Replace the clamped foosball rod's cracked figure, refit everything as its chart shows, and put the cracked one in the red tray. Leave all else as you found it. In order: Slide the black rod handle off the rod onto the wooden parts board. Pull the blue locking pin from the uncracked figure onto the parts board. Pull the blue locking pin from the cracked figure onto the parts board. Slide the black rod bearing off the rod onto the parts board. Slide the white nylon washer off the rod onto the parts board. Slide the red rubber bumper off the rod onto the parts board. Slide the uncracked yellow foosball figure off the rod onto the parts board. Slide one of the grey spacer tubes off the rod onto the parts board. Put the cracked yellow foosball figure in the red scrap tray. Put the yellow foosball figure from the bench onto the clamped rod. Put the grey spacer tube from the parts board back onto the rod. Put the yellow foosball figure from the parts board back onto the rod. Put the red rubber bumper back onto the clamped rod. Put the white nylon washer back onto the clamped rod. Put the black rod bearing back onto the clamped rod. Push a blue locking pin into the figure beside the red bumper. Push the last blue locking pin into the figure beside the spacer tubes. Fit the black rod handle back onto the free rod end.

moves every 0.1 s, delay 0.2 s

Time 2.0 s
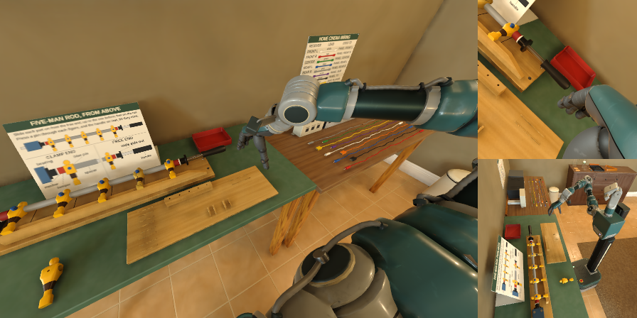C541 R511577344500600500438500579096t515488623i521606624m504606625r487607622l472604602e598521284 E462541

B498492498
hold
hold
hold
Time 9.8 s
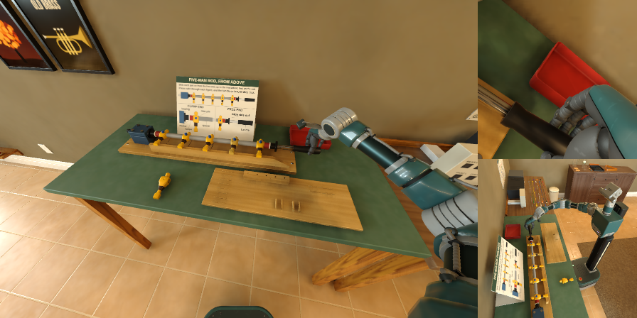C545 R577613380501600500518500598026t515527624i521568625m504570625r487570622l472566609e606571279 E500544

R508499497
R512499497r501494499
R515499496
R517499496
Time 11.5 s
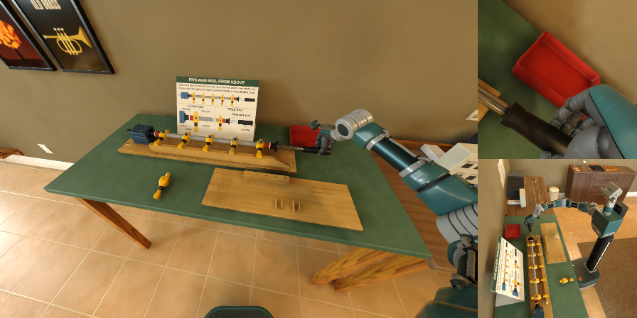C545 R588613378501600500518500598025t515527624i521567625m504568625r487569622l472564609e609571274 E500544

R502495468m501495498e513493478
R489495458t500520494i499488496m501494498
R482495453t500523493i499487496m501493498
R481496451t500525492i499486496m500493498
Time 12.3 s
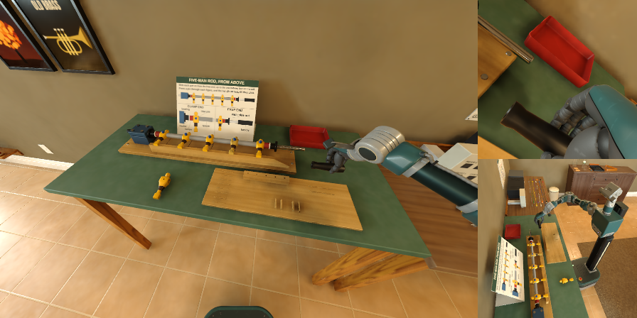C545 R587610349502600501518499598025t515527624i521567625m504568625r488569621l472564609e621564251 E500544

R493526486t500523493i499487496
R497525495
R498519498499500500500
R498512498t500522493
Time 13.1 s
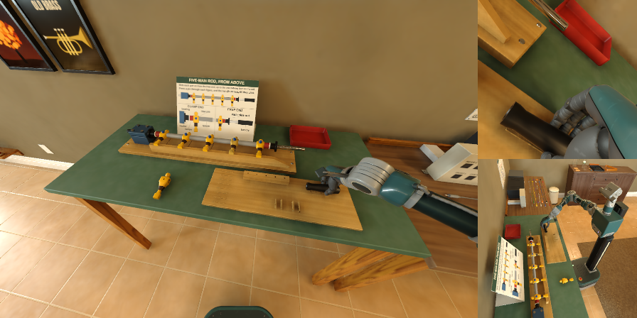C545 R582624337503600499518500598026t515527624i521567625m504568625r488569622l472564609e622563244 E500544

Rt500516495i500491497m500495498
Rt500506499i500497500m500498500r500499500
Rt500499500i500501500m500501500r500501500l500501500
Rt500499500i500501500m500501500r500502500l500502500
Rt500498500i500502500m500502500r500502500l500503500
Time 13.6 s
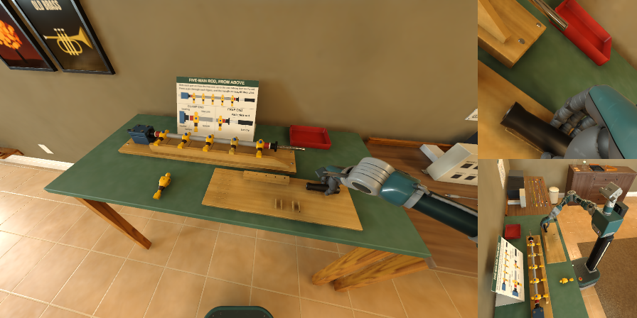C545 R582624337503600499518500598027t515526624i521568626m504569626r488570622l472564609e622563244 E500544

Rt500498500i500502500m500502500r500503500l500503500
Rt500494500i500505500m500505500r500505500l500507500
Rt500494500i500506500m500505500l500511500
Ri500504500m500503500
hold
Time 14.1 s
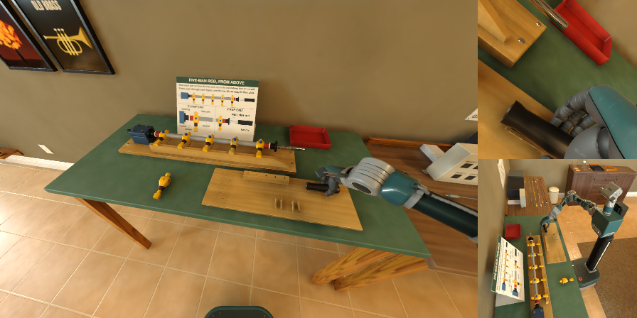C545 R582624337502600499518500598036t515521624i521572626m504573626r487575622l472570609e622563244 E500544

R498498499
R498490499
R499479499
R499466499
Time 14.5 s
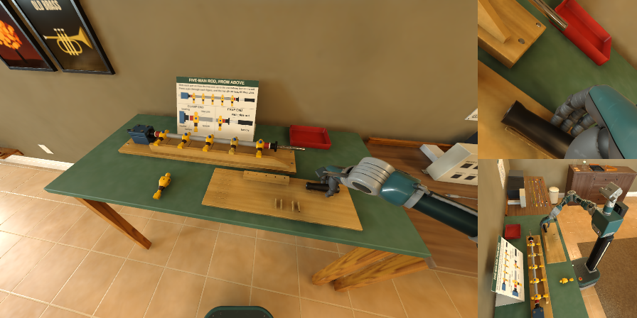C545 R582623337502600499518500598042t515518624i521575626m504575626r487576622l472577609e622563244 E500544

R497458499
R493459503
R489465508
R481478516500500501500e493505528
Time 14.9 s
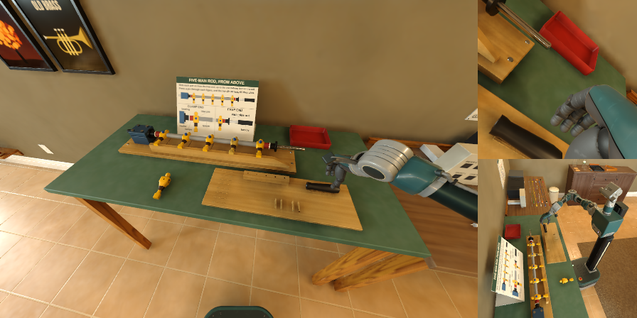C545 R582608338502600499518500598042t515518624i521575626m504575626r487576622l472578609e623561243 E500544

R475490521
R477497518501500501500
R484500511
R492500504
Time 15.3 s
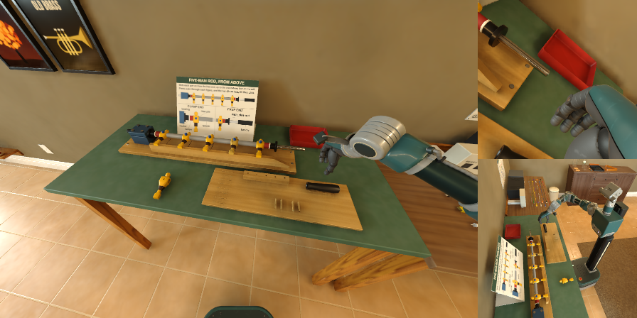C545 R574600345501600499518500598042t515518624i521575626m504575626r487576622l472578609e620562254 E500544

hold
hold
hold
Rt500497501i499505501m500496498r500499499
Rt500488501i498515501m501482487r500486494l501495499
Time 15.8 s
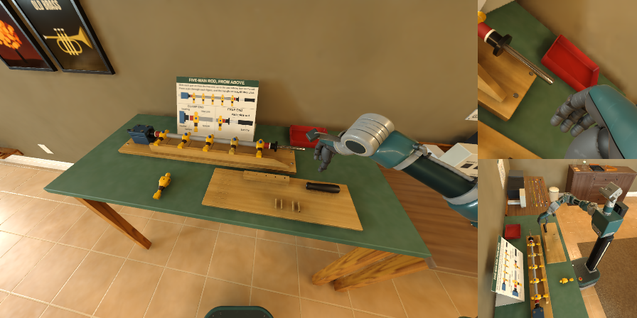C545 R571600347501600500518500598042t515518624i521575626m504575626r487576622l472578609e618564259 E500544

Rt500478500i496524499m502470468r501469477l505475491
Rt500475498i495524497m502475458r502467458l507461470
Rt500481497m502488465r504481455l505470456
Rm501498485r502494472l504488465
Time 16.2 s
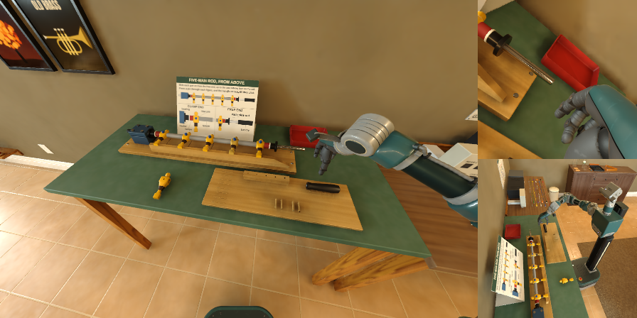C545 R571600347501600500518500598055t515502625i518595626m505549602r486552607l473559604e618564259 E500544

Rm500499494r500500487l501501481
Ri500501500m500500497r500500495l501501493
hold
hold
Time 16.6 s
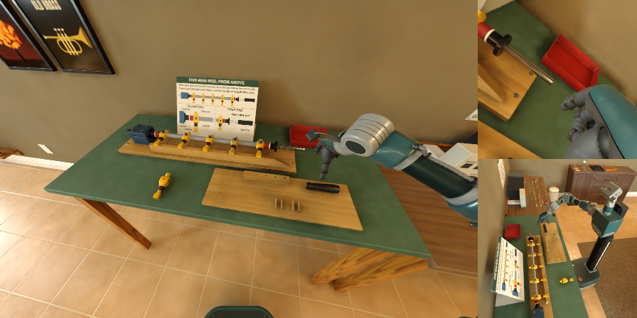C545 R571600347501600500518500598071t515488623i515605624m506543577r490540568l479539562e618564258 E500544

Rm500500499l500500499
R496500502t501511502i500496502
R489500508t501515502i500490502
R482500514t501516497i500489501
R478501518t500512492i500488498
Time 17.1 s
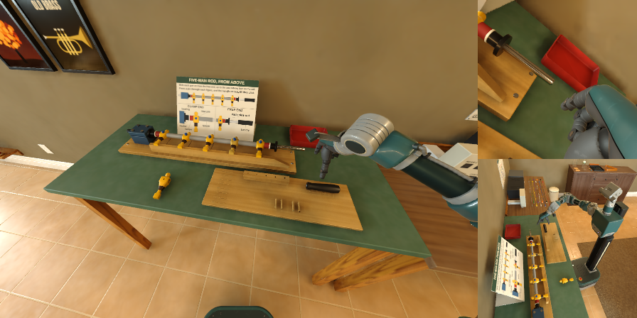C545 R571600348501600500518500598069t515490623i515605624m506544574r490540567l479539560e618564259 E500544

R477501519t500512485i500489492
R477500519500500500500t500510486i500487484
R477500518t501511490i501489485
R477501518t501511496i501490491
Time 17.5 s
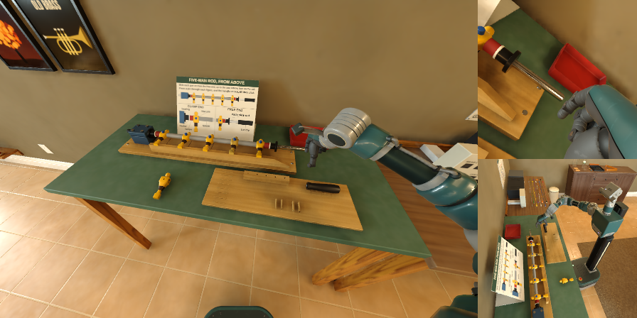C545 R563600355501600500518500598040t516510616i515588623m506544574r490540567l479539560e613567270 E500544

R477501518t501507498i502490497
R477500518i501494499
R477500519t500500499i501495500
R477501519i500496500
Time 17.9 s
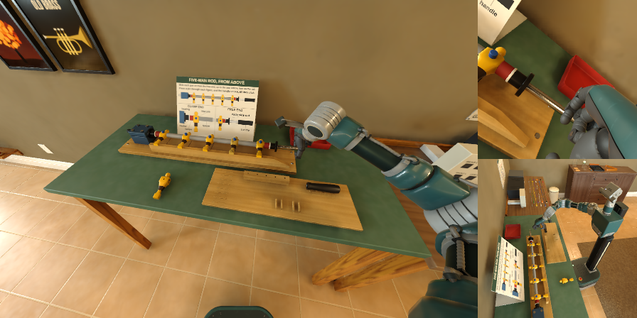C545 R553600364500600500518500598020t517523607i516573608m506544574r490540567l479539560e605570281 E500544

R478501518
R478500518t500503501e480501518
R477501518i500499500e479499518
R477501518t501504500
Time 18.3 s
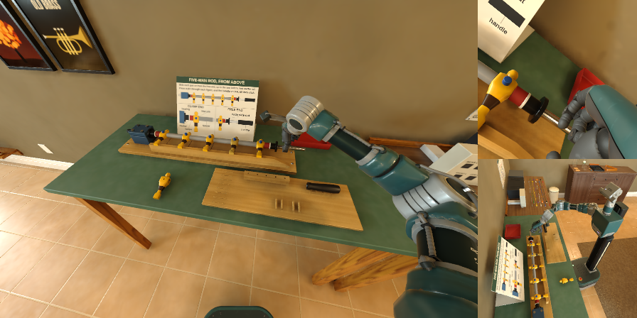C545 R544601373501600500518500598017t517523606i517567608m506543574r490540567l479539560e596571290 E500544

R477501519t500501499i500497499r500500499
R477501519i500499500
R478504517t500501500i500498500
R481509515i500501500
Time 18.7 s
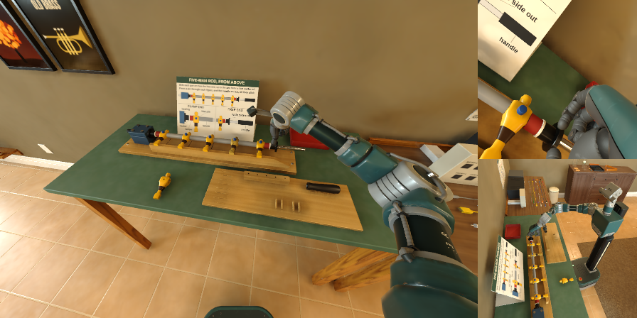C545 R535601381501600500518500598013t517527606i517566608m506543574r490540566l479539560e586570298 E500544

R485515512i500501500
R490520506
R495520501
R498516498
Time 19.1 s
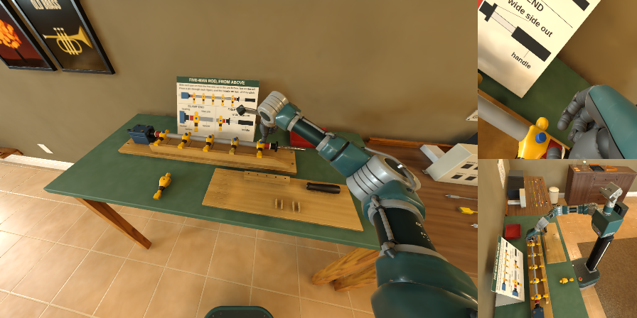C545 R527605389501600500518500598011t517528606i518566608m506543574r490540566l479539559e577571303 E500544

R498510497
R499505497
hold
R499500498
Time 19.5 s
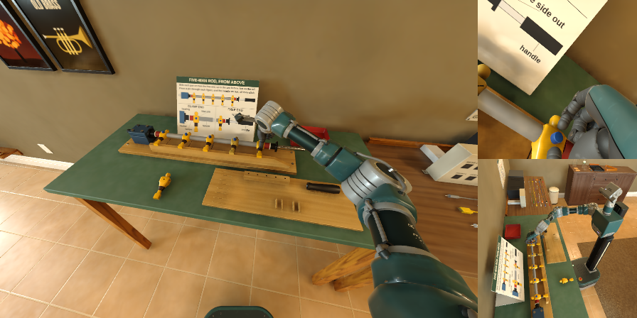C545 R526612389501600500518500598012t517528606i518566608m506543574r490540566l479539559e576575302 E500544

hold
Rt501504500
hold
Rt500504500
hold
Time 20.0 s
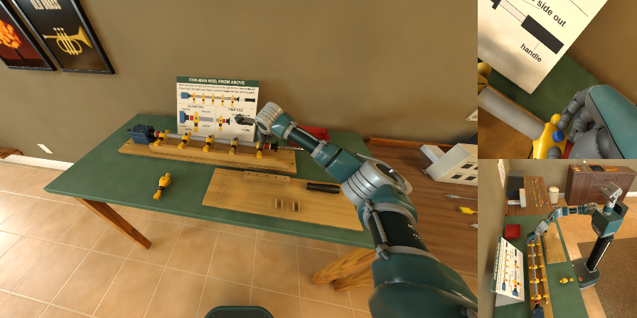C545 R526613389501600500518500598010t517530606i517566608m506543574r490540566l479539559e577575302 E500544

Rt500502500
hold
Rt500501500
Rt500502500
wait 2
Rt500501500
hold
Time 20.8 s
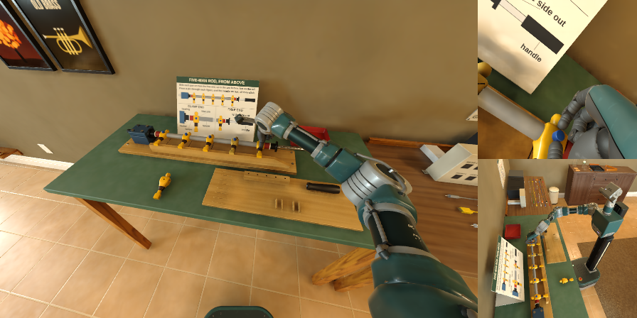C545 R526613389501600500518500598005t518535606i517566608m506543574r490540566l479539559e577575302 E500544

Rt500499499i500498499
Rt500500498i500496498m500500499r500500499l500500499
Rm500500498r500501498
Rt500501499i500497499m500500497l500501498
Rt500497502i500501502m500500501r500500501l500500501
R499499499t500501502i500497502
hold
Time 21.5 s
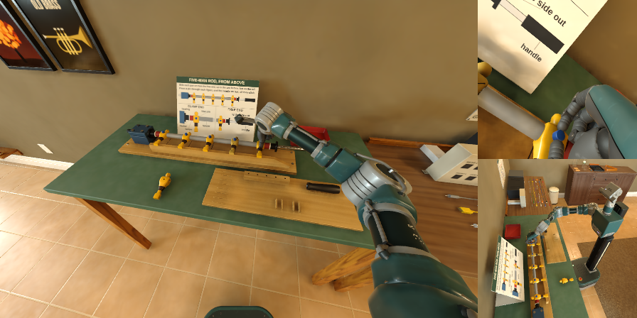C545 R526613389501600500518500598003t518535604i518563606m506543572r490541564l479539558e577575302 E500544

Rt500503500i501495500
R498498498t500503500i500499500
Rt500505496i501493496m500500499r500500499l500500499
R498497498t502513492i503486491m500500497r500500497l501500497
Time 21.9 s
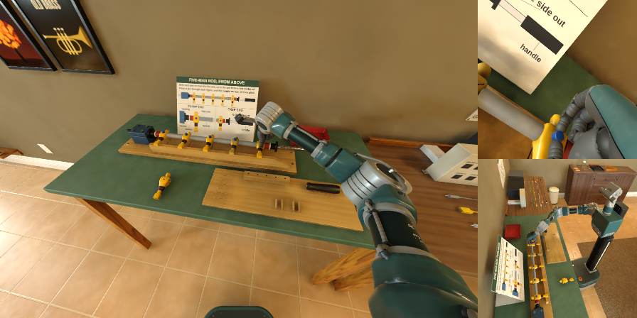C545 R526612389501600500518500598001t518536607i518561608m506543574r490540566l478539560e576575302 E500544

R499495499t503518487i505480486
R498493498i503481487m500500497r500500497l501501497
R498491498t503518488i501480487m500500497r500500497l501501497
R499491498m500500497
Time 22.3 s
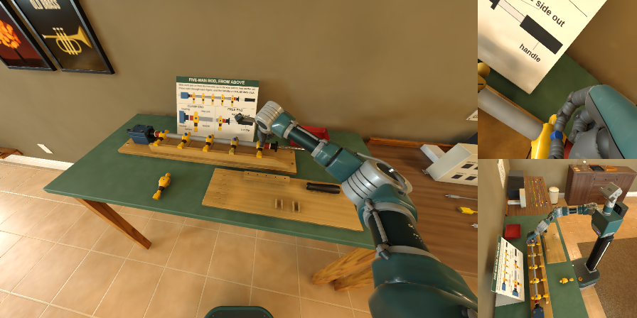C545 R526612389501600500518500598000t517537606i520560608m506543571r490540563l479539557e576575302 E500544

Ri504480486m500500497r500500497l500500498
R498495498m500500497l500500498
R498493498i504480485m500500497r500501497l500500498
Re499498501
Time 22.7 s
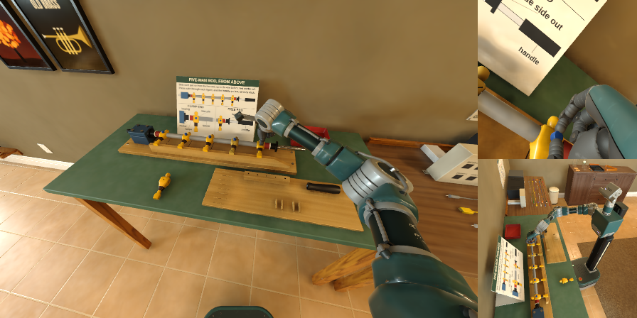C545 R526610388501600500518500598000t518537606i519560609m506543567r490540560l479540554e577574302 E500544

Rm500501497l500501499
Rt503519487r499501499l500501499
R499499498t502516489i504482488r499501499
R499494498t502513491i503485490m500501499l500501499
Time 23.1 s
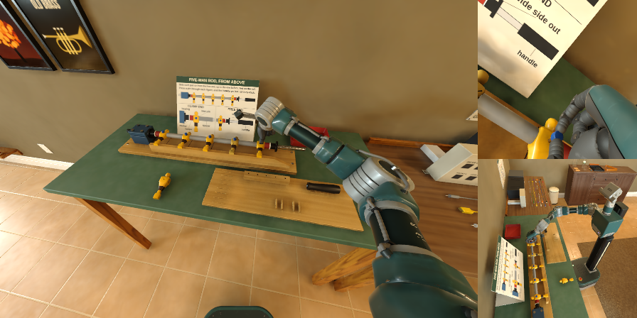C545 R526608389501600500518500598000t518537606i518560609m507544564r491541557l479540552e577573303 E500544

R499487495t502511493i503487492r500501499
R497483488t502509494i502488492
R496486478t501508495i500489493r500501499e509497496
R494499464t501508496i500490494e517503490
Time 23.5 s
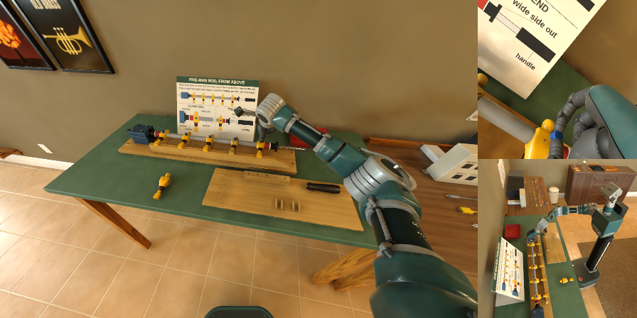C545 R526605388501600500518500598000t518537606i521560609m506545562r490542556l478542551e577572303 E500544

R492509453t501507497i501491495e520509486
R491513448e519512485
R490513448e516512486
R491516451i502492496e515513486
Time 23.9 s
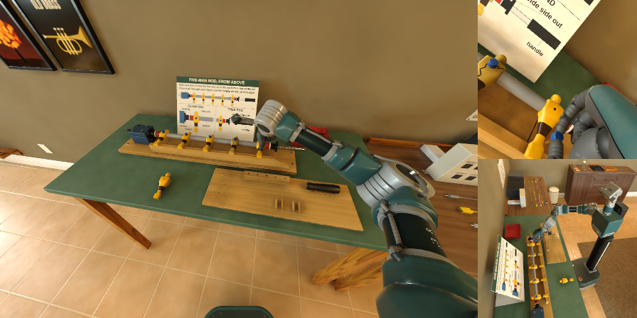C545 R523605372500600501518499598001t518536606i518559608m506545562r490543556l478542551e583573299 E500544

R493518460e511512488
R495519476t501507497e508511490
R497517490e505508493
R498510497
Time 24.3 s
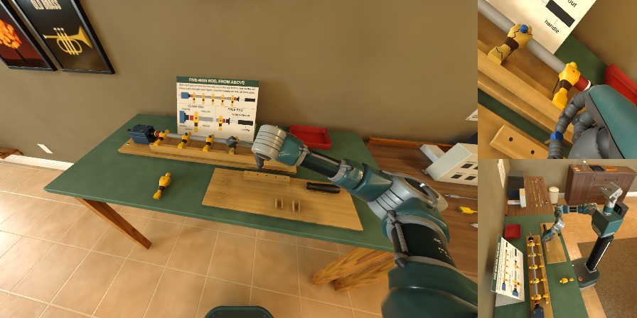C545 R520611353500600501518499598001t518536606i519559608m506545562r490543556l478542551e589577294 E500544

hold
hold
R499502499
R499504500
R499505500
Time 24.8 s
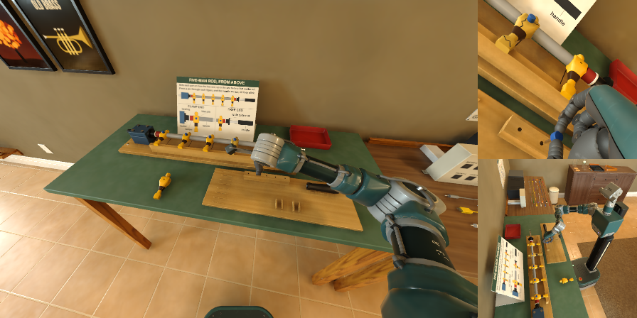C545 R520615352501600500518500598001t518536606i519559608m506545562r490543556l478542551e589579293 E500544

R499505499
R499505498
R499506499
R498509499
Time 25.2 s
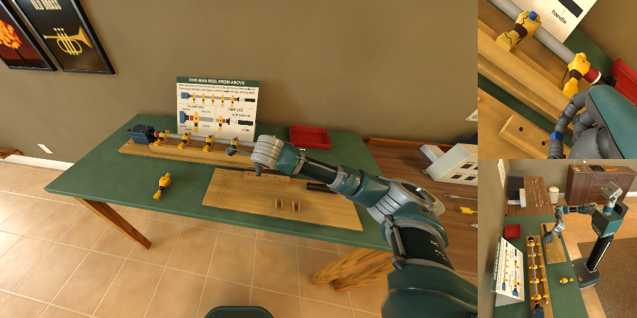C545 R520617353500600500518500598001t518536606i519559608m506545562r490543556l478542551e589580293 E500544

R498511498
R499511498
R499509499500500500500
R499506499
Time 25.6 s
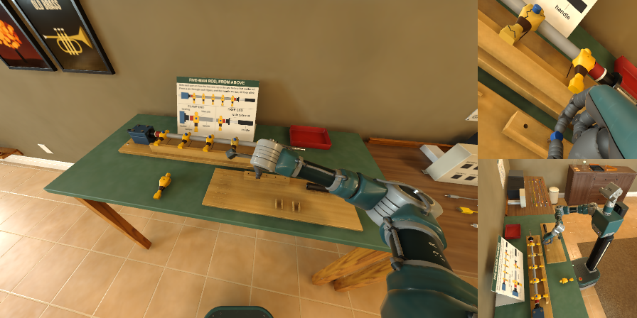C545 R520621353501600500518500598001t518536606i519559608m506545562r490543556l478542551e589582292 E500544

hold
hold
hold
Rt501503499i500496498
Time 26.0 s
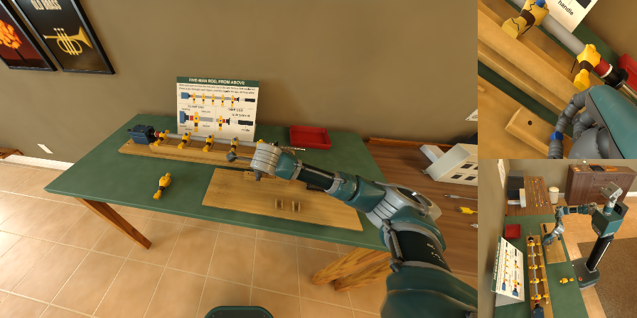C545 R520623353500600500518500598001t518536606i519559608m506545562r490543556l478542551e589583292 E500544

Rt500501500i500499500
Rt500499500i500501500
Rt500498500i501502500
Rt500498500i500502500
Rt500497501i500503500
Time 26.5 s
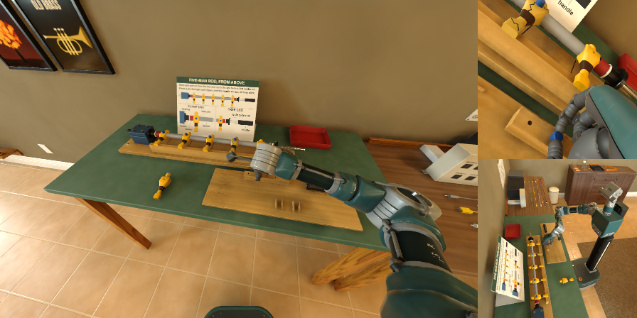C545 R520623353500600500518500598002t518535606i519560609m506545562r490543556l478542551e589583292 E500544

Rt500494501i499505499m500499504r500500503l500499503
Ri499504499m500498507r500499504
Rm500499508r500498507l501498506
Rt499499499i499501500m500500507
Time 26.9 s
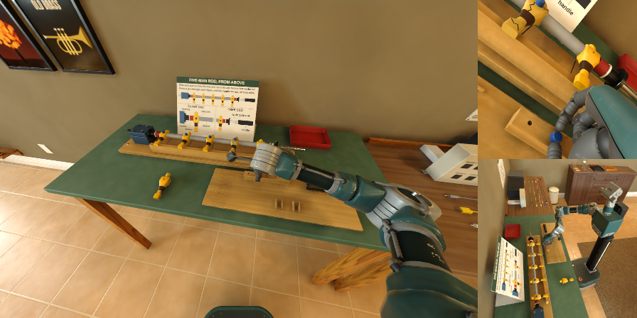C545 R520623353500600500518500598008t518532607i519564608m506545563r490542556l478541551e589583292 E500544

R499494499m500500505r500500504l500500503
R498483499r500500502l500500502
R495473505t500499500r500500502l500500502
R490468515
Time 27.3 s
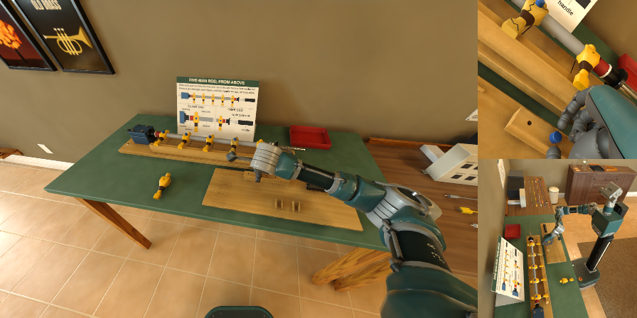C545 R520622353500600500518500598011t517528606i518566608m506544573r490541563l479539557e589583292 E500544

R484471526r500500502
R477480536e474487521
R474488542e468488522
R474490544
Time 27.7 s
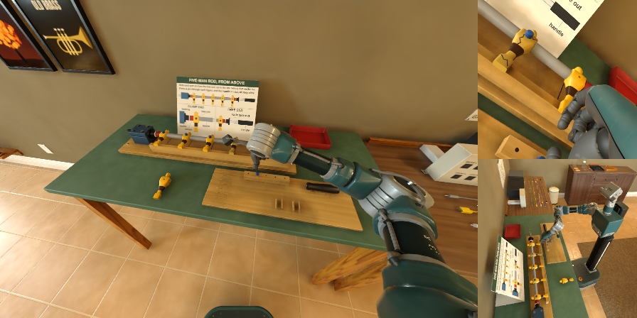C545 R516610359500600500518500598012t517528606i518566608m506543574r490541565l478539559e584578298 E500544

R474490544
R474490544
R476495540
R480503534
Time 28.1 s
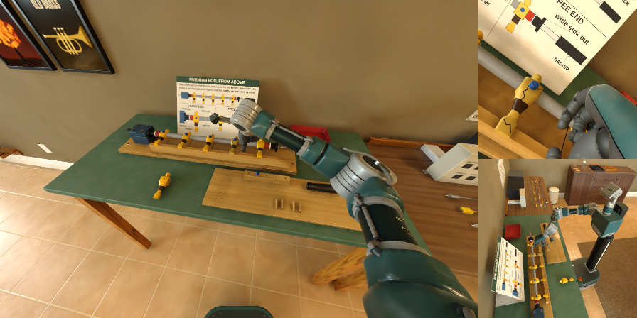C545 R506604378500600499518501598012t517528606i518566608m506543574r490541566l478539559e567572307 E500544

R486511524
R493519511
R497521502
R499516498e501507498
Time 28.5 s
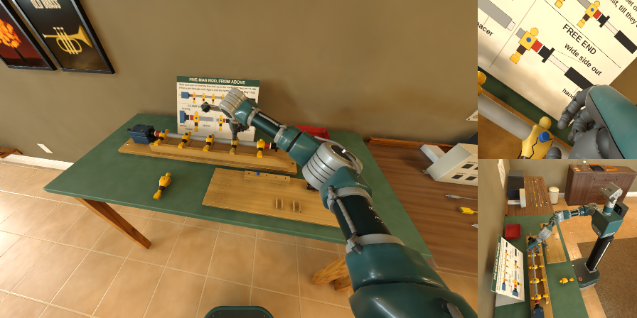C545 R498605394501600499518501598012t517528606i518566608m506543574r490541566l478539559e552569311 E500544

R499510496
R499504497
hold
hold
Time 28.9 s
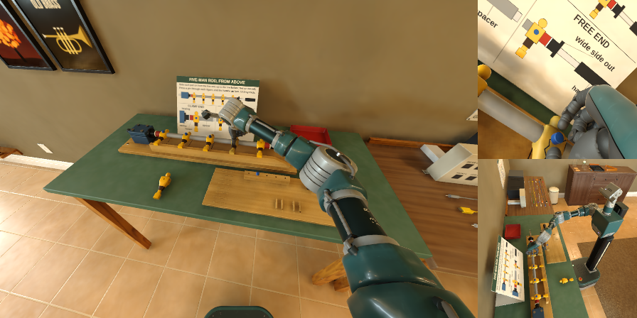C545 R497612394501600500518500598012t517528606i518566608m506543574r490541566l478539559e552572311 E500544

hold
Rt500505500i500495500
hold
Ri500495500
Rt500502500i501495500
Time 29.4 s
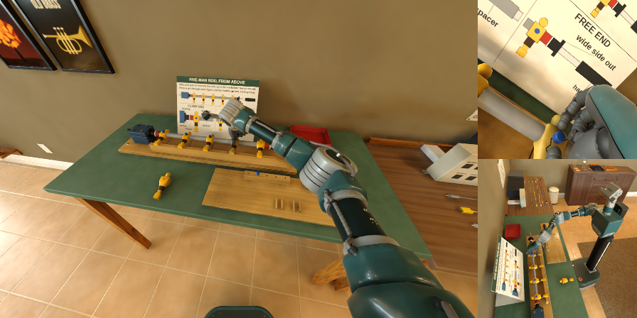C545 R497612394500600500518500598009t517530606i518564608m507543574r490541566l478539559e552572311 E500544

Ri501495500
Rt500502500i500500499
Rt500503500
Rt500503500
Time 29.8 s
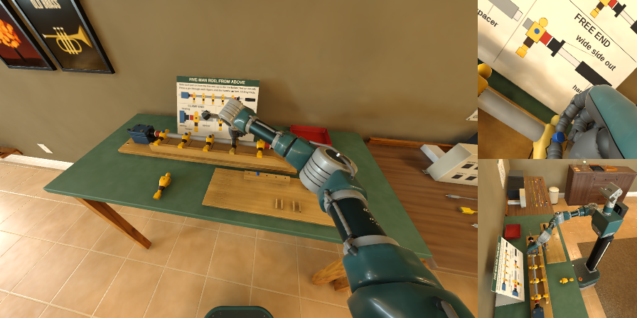C545 R497612394500600500518500598003t517533607i518560608m507543574r490541566l478539559e552572311 E500544

Rt500503500
Rt500499499
Rt501505496i501493497m500500499r500500498l501500499
Rt502512492i503487493m500500497r500500497l501500497
Rt501508496i502491496
Rm500500497r500500497
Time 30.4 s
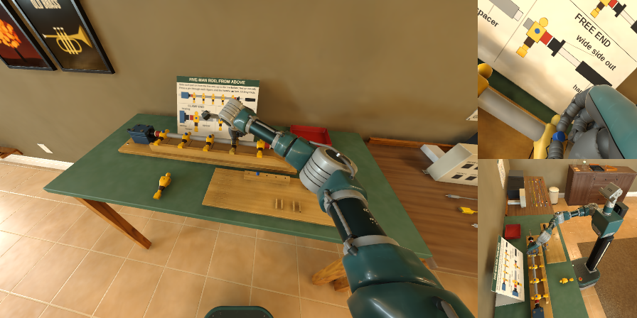C545 R497612394501600500518500598001t517536606i518561607m507543574r490541566l479539559e552572311 E500544

Rm500500497r500500497l500500498
Rm500500497l500500498
R499499498t501508496m500500497r500500497l500501498
R499498498t501509496i501490495m500500497l500501498
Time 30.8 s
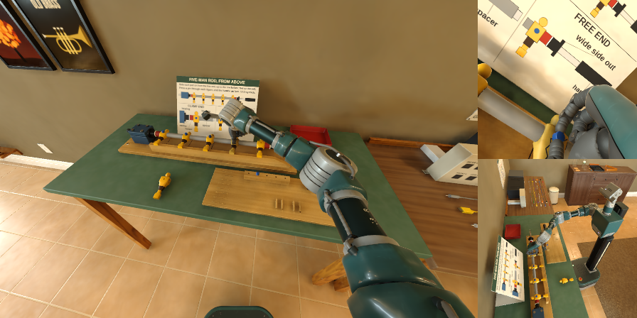C545 R497612394501600500518500598000t517536605i519560607m507544570r490541562l479540556e552572311 E500544

Rm500500497r500501497l500501498
R499497498t502511495i502488494m500500497l500501498
R499495498t502513493i503487492r500501498l500501498
R499494498t502515491i503485490m500501498r500501498
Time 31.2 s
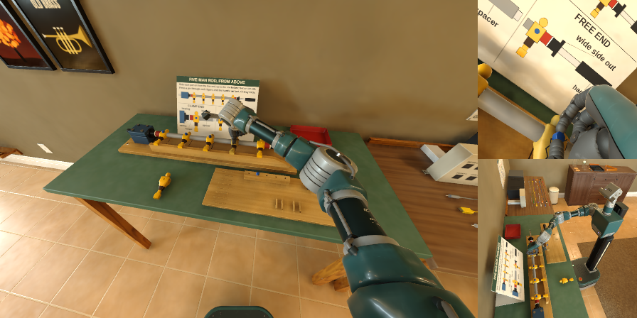C545 R497612394501600500518500598000t517537606i518560608m507544566r490541559l479541553e552572311 E500544

R498492498t502516489i502483488
R498491498t503518487i502481486m500501499r499501499
R499492498t503519487i503480486r499501499
R499494498t503520486i504479485
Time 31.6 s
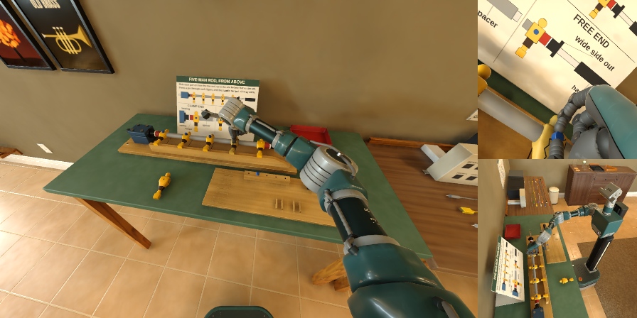C545 R497611394501600500518500598000t517537606i519560608m507544563r490542557l478542551e552571310 E500544

hold
hold
hold
R499495498t503517489i504482488l500500499
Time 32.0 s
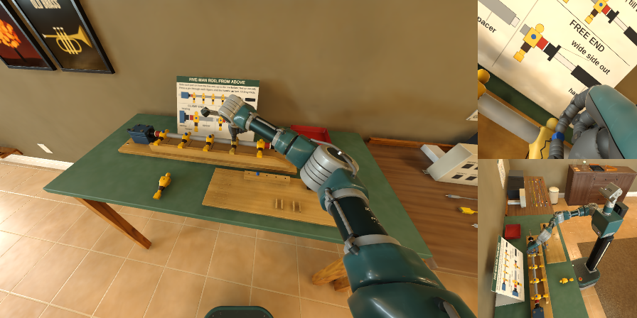C545 R497609394500600500518500598000t517537606i518560608m507545563r490543556l478542551e552571311 E500544

R500490497t502512493i503486492m500501498r500501498l500501498
R501483492t502507496i502490494
R504482485t501505497i500492495r500501499
R509492474m500500501l500500501
